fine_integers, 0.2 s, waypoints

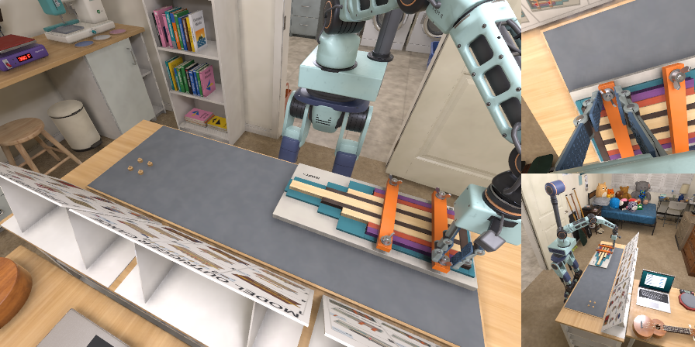R 541 401 93, 0 0 -100, -1 -100 0, 25. Base. Camera 949 152 610, -64 -31 -71, -42 91 -1
54054,40055,9306,-31393,225,55,2502,0,0,0

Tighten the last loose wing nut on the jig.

53757,40054,9958,-31396,242,58,2506,-7,6,2
